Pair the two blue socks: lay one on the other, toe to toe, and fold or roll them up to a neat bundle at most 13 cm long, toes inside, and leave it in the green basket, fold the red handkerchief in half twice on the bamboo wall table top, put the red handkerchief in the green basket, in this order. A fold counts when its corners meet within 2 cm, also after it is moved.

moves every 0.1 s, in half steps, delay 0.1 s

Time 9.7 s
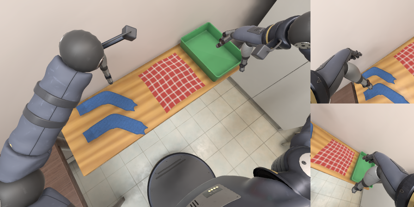C570 R565608335500600500449500586096t515488623i521606624m504606625r487607622l472604602e646602303 L457602321500600500551500414096t515512623i521394624m504394625r487393622l472396602e429585237

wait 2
Li501500500r500511501l500502501
Li502500500m501500500r500542494l502524507
Li502500500m502500500r502563467l506554496
Lr503549448l507560468
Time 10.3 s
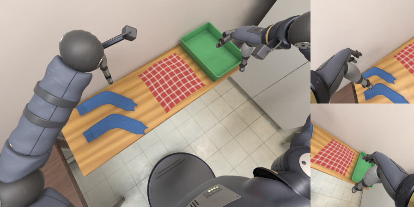C570 R565608335500600500449500586096t515488623i521606624m504606625r487607622l472604602e646602303 L457602321500600500551500414096t515512623i523395624m505394625r487425619l473412608e429585237

Ll505537455
Lr501503481l501510466
Ll500500486
Lr500500498l500498495
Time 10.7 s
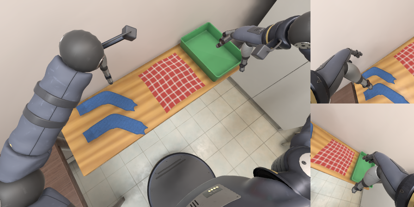C570 R565608335500600500449500586096t515488623i521606624m504606625r487607622l472604602e646602303 L457602321500600500551500414096t515512623i523394624m506394625r490460571l478462564e429585237

Lr500499496l500499497
Ri501500500r500489501l500498501
Ri502500500m501500500r500458494l502476507 Lr500500498
Ri502500500m502500500r502437467l506446496 Lr500500499
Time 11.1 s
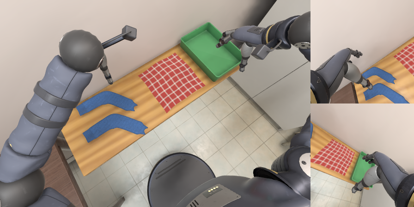C570 R565608335500600500449500586096t515488623i522605624m504606625r487598622l472602604e646602303 L457602321500600500551500414096t515512623i523394624m506394625r490460567l478461560e429585237

Rm502500500r503451448l507440468
Rl505463455
Rl501490466
Rl500500486
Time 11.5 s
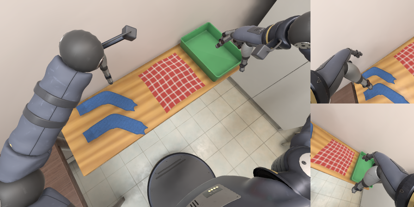C570 R565608335500600500449500586096t515488623i523606624m506606625r490540572l479537570e646602303 L457602321500600500551500414096t515512623i523394624m506394625r490460566l478461560e429585237

Rr500500498l500502495
R499500498r500501496l500501497
R494502496497500503500
R487508490491500506500r500500498
R480514482485502510500r500500499e498500501
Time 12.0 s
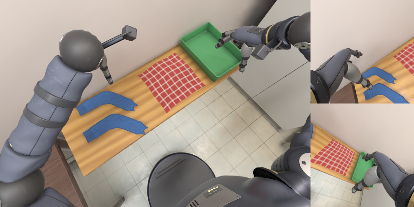C570 R565608334499600499449500586096t515488623i523606624m506606625r490540567l478539560e646602303 L457602321500600500551500414096t515512623i523394624m506394625r490460566l478461560e429585237

R472518473479504513500e502496499
R466518464473504518500e502498499
R460520456465506521500e502500499
R457522448457510522500e502500499
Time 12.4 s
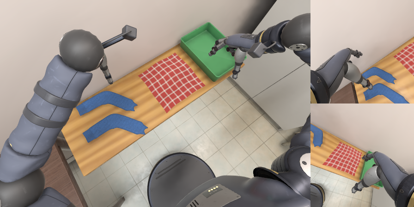C570 R558612328489598484450509586096t515488623i523606624m506606625r490540566l478539560e646602303 L457602321500600500551500414096t515512623i523394624m506394625r490460566l478461560e429585237

R453520442449512523500e502498499
R450516434441518524500e504498498
R450508430432524523500e503494497
R451500427422528521500e503496497
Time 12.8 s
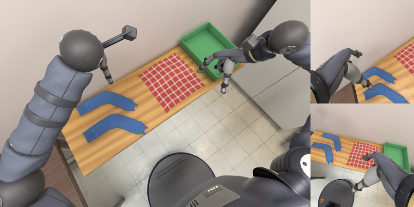C570 R547616314470582451456533583096t515488623i523606624m506606625r490540566l478539560e646602303 L457602321500600500551500414096t515512623i523394624m506394625r490460566l478461560e429585237

R452494429414532516500e502500499
R454488435405536511500e500500500
R455478447396542505500e504498498
R456472462390546499500e506498498
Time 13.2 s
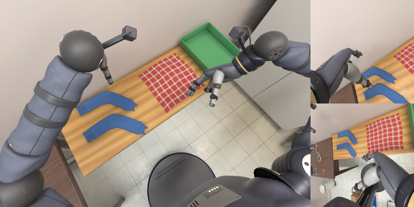C570 R536613297446534423467575557096t515488623i523606624m506606625r490540566l478539560e646602303 L457602321500600500551500414096t515512623i523394624m506394625r490460566l478461560e429584237

R458470476382548492500e504498498
R457470494376550486500e502500499
R455474516371552481500e499498503
R452480535368552478500e496498506
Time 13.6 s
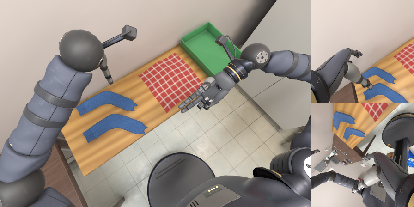C570 R525604293420475446480597485096t515488623i523606624m506606625r490540566l478539560e646601302 L458602321500600500551500414096t515512623i523394624m506394625r490460566l478461560e429584237

R448484552370552477500e486496514
R446492565372552477500e480492519
R449500570376552477500e477490522
R456512567383550476500e475488523
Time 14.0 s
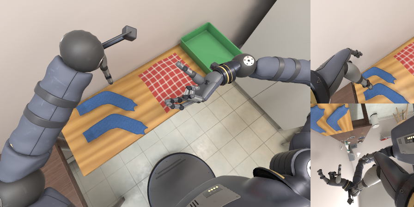C570 R513601306406470515472547416096t515488623i523606624m506606625r490540566l478539560e643600305 L457602321500600500551500414096t515512623i523394624m506394625r490460566l478461560e429585237

R465528562387548477500e472482522 Le500498500
R475542555393548476500
R485554547397550475500
R496562538403552475500e472476516
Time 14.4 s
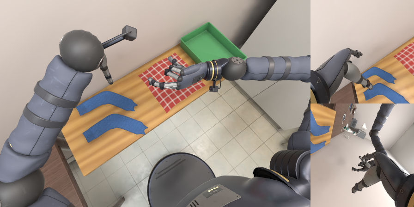C570 R505609322419521555441479422096t515488623i523606624m506606625r490540566l478539560e637596310 L457602321500600500551500414096t515512623i523394624m506394625r490460566l478461560e429584237

R507566527410552474500e477470513
R516566519417552476500e479470511
R524564512426552476500e478470509
R530562505436552474500e480472508
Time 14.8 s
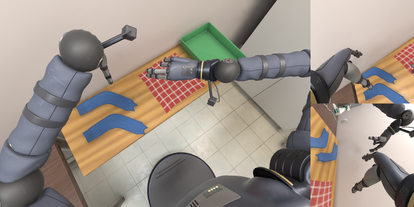C570 R508625328450572547414455477096t515488623i523606624m506606625r490540566l478539560e632590313 L457602321500600500551500414096t515512623i523394624m506394625r490460566l478461560e429584237

R535554501445550475500e483476507
R538548498452548476500e483476505
R539540495459546478500e484474504
R536534494466540481500e488480503
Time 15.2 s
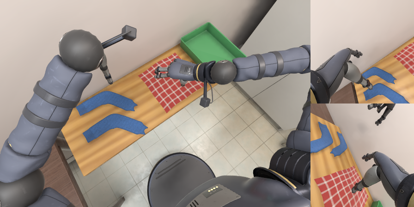C570 R516639328479595523408473529096t515488623i523606624m506606625r490540566l478539560e628585314 L457602321500600500551500414096t515512623i523394624m506394625r490460566l478461560e429584237

R532526494474534483500e488480503
R528520495481528484500e490482502
R524514495487522488500e494488500
R516510496491516493500e496492500
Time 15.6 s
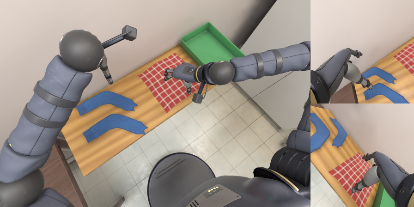C570 R524645326496600505418494557096t515488623i523606624m506606625r490540566l478539560e625581315 L457602321500600500551500414096t515512623i523394624m506394625r490460566l478461560e429584237

R509506496494508496500
hold
R500498500
hold
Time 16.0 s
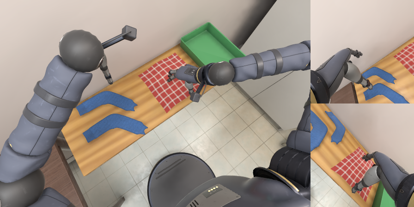C570 R527647325500600500423500563096t515488623i523606624m506606625r490540566l478539560e625580315 L457602321500600500551500414096t515512623i523394624m506394625r490460566l478461560e429584237

hold
R501500497t500504501i500493501m500496500 L499516481500504500500t500496501i500507501m500504500
R502500495t500512501i500485501m500488500 L497536460500508500500t500488501i500515501m500512500
R503500492i500486501m500488500 L494552442500512500500i500514501m500512500
R504498490t500513500i501489500m500488500 L493562429500514500500t500487500i501511500m500512500
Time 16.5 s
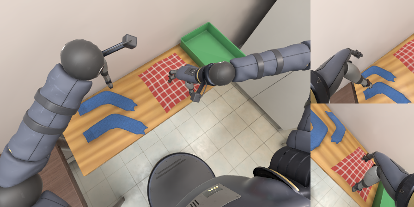C570 R527647325500600500422500563091t515493624i523597626m506601625r490540566l478539560e625580314 L457606317500600500549500413091t515507624i523403626m506399625r490460566l478461560e426587233

R506498489t500512500i501489500m500488500 L493568425500516500500t500488500i501511500m500512500
R506500489t500513500i500490500m500488500 L494568427499516498500t500487500i500510500m500512500
R506500489t500512500i500495500m500488500 L494568427499516498500t500488500i500505500m500512500
R505500491t500504500i500495500m500495500 L494568427500516500500t500496500i500505500m500505500
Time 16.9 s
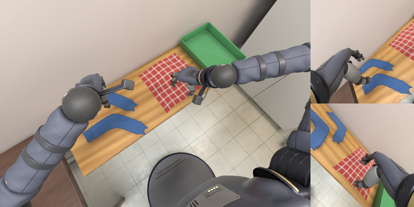C570 R528647322500600500422500563059t515509624i524582626m506585625r490540566l478539560e627580314 L456620301500600501538501408059t515491624i524418626m506415625r490460566l478461560e416598218

R505500491t500503500i500496500m500495500 L494568427498514501500t500497500m500505500e477526417
R506500489i500498500m500498500 L494568427497514499500i500502500m500502500
R506500489t501513498i499494499m500493498r500500498l501500498 L495566429499516498500t501487498i499506499m500507498r500500498l501500498
R505500491t500502500i500498500m500498500r500500499l501500499 L494564431500514500500t500498500i500502500m500502500r500500499l501500499
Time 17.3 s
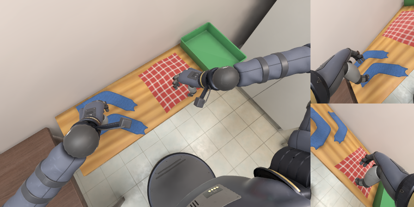C570 R530647320500600500422500563047t515515624i524577626m506577625r490540566l478539560e628580313 L454635285500600500528500404047t515485624i524423626m506423625r490460566l478461560e411605199

R504498494i500501500m500501500r500500501 L494548448500510500500i500499500m501499500r500500501
R502500495r500500501l500500501 L497530467499508498500i500498500r500500501l500500501
Ri500501500 L500514485i500499500
hold
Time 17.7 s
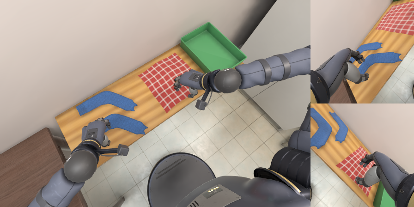C570 R530647319500600500422500563043t515518624i524576625m506576625r490540566l479539559e629580313 L453646273500600500519500402043t515482624i524424625m507424625r490460566l479461559e410608184

hold
hold
B500500505
B500500519
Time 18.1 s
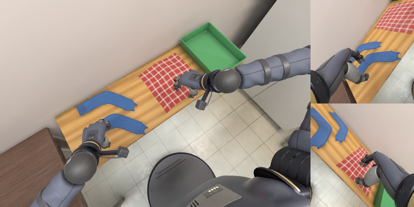C570 R530647319500600500422500563044t515518624i524576625m506576625r490540566l479539560e628580313 L454647273501600500519500402044t515482624i524424625m507424625r490460566l479461560e410608183

L497500499 B500500538
B500500552
L497500497500500500500 B500500555
B500500549
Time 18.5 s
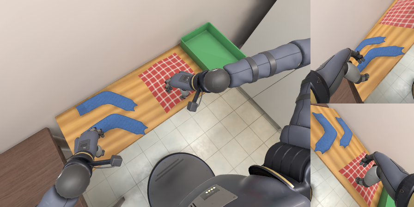C570 R519647316500600500417500555044t515518624i524576625m506576625r490540566l479539560e617580320 L447647263500600500528500404044t515482624i524424625m507424625r490460566l479461560e413608169

B500500535
B500500516
R503500503500502500500 L503500503
R503500501
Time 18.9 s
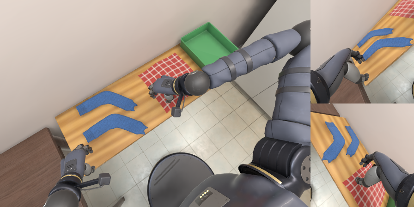C570 R506647312500600500411500545044t515518624i524576625m506577625r490540566l479539560e603580327 L440647250500600500539500408044t515482624i524424625m507424625r490460566l479461560e417608154

hold
hold
hold
R486508502t500501500i500499500m500499500 L489508520500498500500t500495500i500505500m500504500
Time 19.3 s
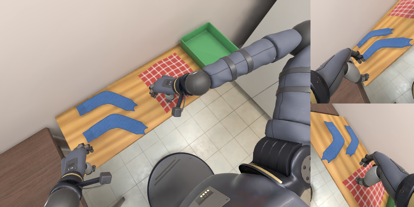C570 R506647312500600500411500547044t515518624i524576625m506577625r490540566l479539560e603580327 L440647251500600500538500408044t515482624i524424625m507424625r490460566l479461560e416608155

R471518503500498500500 L477518544500496500500
R455528505500496500500 L466528566500496500500i500504500m500504500
R444534505500496500500 L458534577500494500500t500493499i500503500m499503500r500500499l500500499
R441536504500496500500 L455536581500494500500t500499500i500501500r499500500l501500500
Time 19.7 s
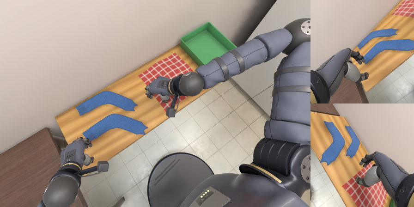C570 R501650313500600500411500545042t515518624i524575625m506576625r490540566l479539560e596581329 L436650260500600500540500408035t515478624i524429625m507428625r490460566l479461560e415611162

R441534504500496500500 L456534583501494502500t500494499i500504499m500503499r500500499l500500499
R441534504501496502500 L458534584501494502500t500502500i500499500m500500501r500500501l500500501e503514572
R441534504501496502500e434512503 L457536585501492502500
R441534504500496500500e435510500 L454534583503492501500m500499501
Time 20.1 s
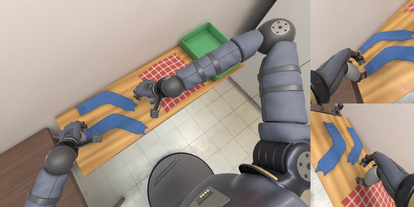C570 R487658314500600500409500542042t515518624i524575625m506576625r490540566l479539560e581583331 L426658278500600499544499410028t515474624i524431625m506430625r490460566l479461559e416616178

R443534504500496500500e436516498 L456534583503494501500
R445536503500496500500e447520498 L457534580501494502500
R448532504501496502500e448520495 L460530577501494502500r500500499
R460524503501496502500 L468524560
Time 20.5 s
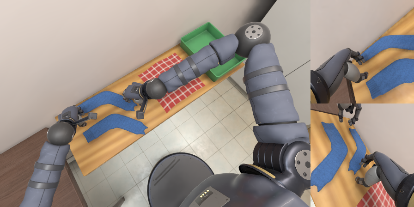C570 R475666315501600500408501539042t515518624i524575625m506576625r490540566l479539560e567586331 L417666296500600499549499413033t515477624i524429625m506429626r490460567l479461560e419618195

R475514502 L479514539503496501500
R487506499 L490506517
hold
hold
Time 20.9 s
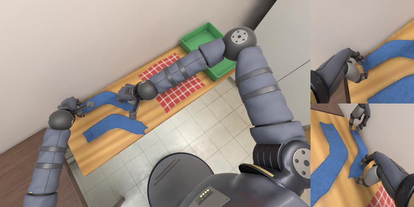C570 R468670315500600500407500538042t515518624i524575625m506576625r490540566l479539560e561589330 L412670306500600500551500414033t515477624i524429625m506429626r490460566l479461560e423620204

hold
hold
R503502501 L499502503
R503504501 L495506504
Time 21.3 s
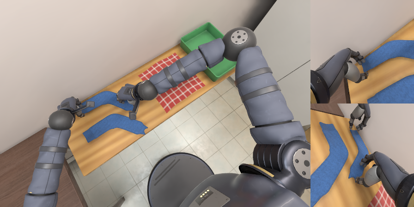C570 R468670315500600500407500538042t515518624i524575625m506576625r490540566l479539560e561589330 L412670306500600500551500414033t515477624i524429625m506429626r490460566l479461560e422620203

R502506499 L496508506
R500508500 L497506508
R500508500 L495506509
R502506499 L494506507
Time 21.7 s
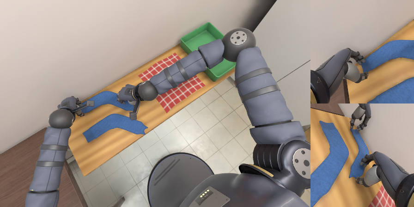C570 R468671315500600500407500538042t515518624i524575625m506576625r490540566l479539560e561590330 L411671307500600500551500414033t515477624i524429625m506429626r490460566l479461560e423620205

R502506499500502500500 L496506506
R503508501 L496508506500502500500
R500508500 L496508506
R500508500 L496508506
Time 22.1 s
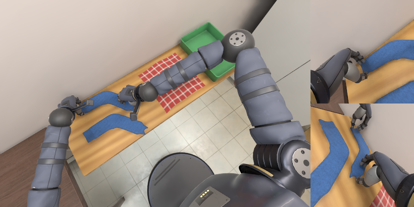C570 R469673315500600500408500539042t515518624i524575625m506576625r490540566l479539560e561591330 L409673309500600500551500414033t515477624i524429625m506429626r490460566l479461560e424621206

R500508500 L497508503
R500510500 L500510500
R500512500 L499512498
R500512500 L500512500
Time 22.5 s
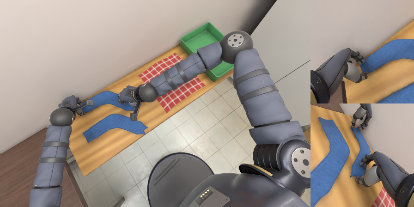C570 R469675315500600500408500539042t515518624i524575625m506576625r490540566l479539560e561592330 L409675309500600500551500414033t515477624i524429625m506429626r490460566l479461560e425622207

R502510499 L500512500
R502510499 L500510500
R500510500 L502510499
R500510500 L502510499
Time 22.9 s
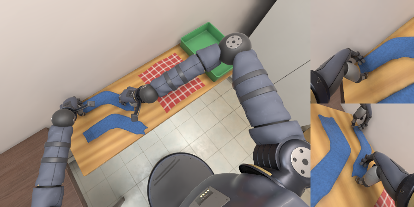C570 R469678315500600500408500539042t515518624i524575625m506576625r490540566l479539560e561594330 L409678309500600500551500414033t515477624i524429625m506429626r490460566l479461560e425623207

R500512500 L500512500
R500512500 L500512500
R500514500 L499514498
R500500500 L500500500m500499500
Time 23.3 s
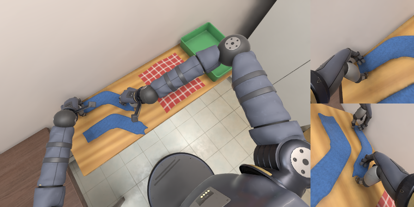C570 R469679315499600500408499539042t515518624i523575625m506575625r490540566l479539560e560596330 L409679309500600501551501414032t515477624i524429625m506430625r490460566l479461560e426624208

hold
Ri500501500
hold
hold
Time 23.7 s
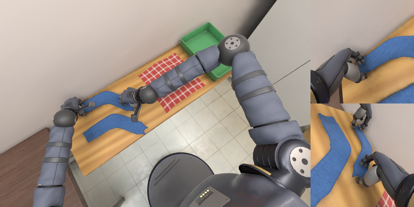C570 R469679315500600500408500539042t515518624i523575625m506575625r490540566l479539560e560596330 L409679309500600501551501414033t515477624i524429625m506429625r490460566l479461560e426624207

hold
Rt500505500i500496500m500496500 Lt500496500i500505500m500505500
Ri500495500
Rm500496500 Li500505500m500505500
Rt500504500i500495500m500496500 L499502498t500497500i500505500m500505500
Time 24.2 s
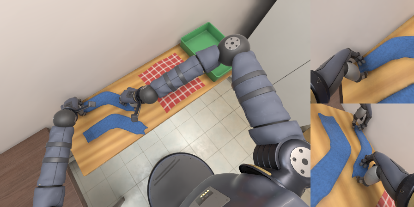C570 R469679315500600500408500539035t515522624i523572625m506572625r490540566l479539560e560596330 L409679309500600500551500414025t515474624i524433625m506433625r490460566l479461560e426624208

Rt500504500i500495500m500496500 Li500505500m500505500
Rt500504500i500495500m500496500 Lt500497500i500505500m500505500
Rt500504500i500495500m500496500 Lt500497500i500505500m500505500
Rt500504500i500495500m500496500 Lt500497500i500505500m500505500
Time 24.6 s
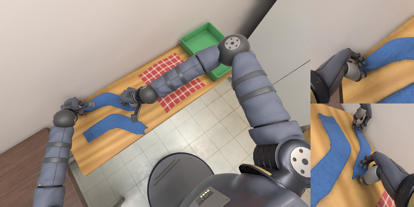C570 R469679315500600500408500539026t515527624i524566625m506567625r490540566l479539560e560596330 L409679309500600500551500414017t515471624i524439626m506439625r490460566l479461560e426624207

Rt500504500i500495500m500496500 Lt499497500i500506500m500505500
Rt499504500i500495500m500496500 Lt499496500i500506500m500505500
Rt499504500i500495500m500496500 Li500506500m500505500
Rt500505500i500494500m500496500 Lt500496500i500506499m500505500
